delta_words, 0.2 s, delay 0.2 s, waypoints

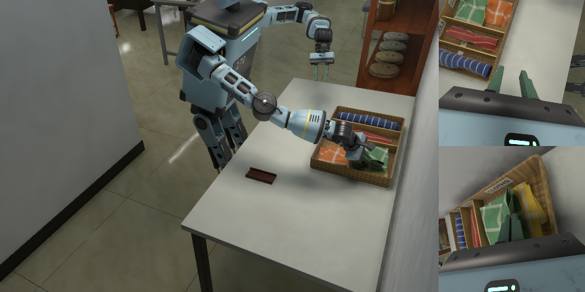R 539 955 1132, 63 76 15, -40 48 -78, 2. L 439 813 1588, -10 81 -58, -92 15 37, 34. Base. Camera 1825, -4 60 80, 100 7 0

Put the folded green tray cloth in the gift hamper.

R left 3 up 9 near 16 tipnear 1 tipright 1 close 2 L left 1 B500500500
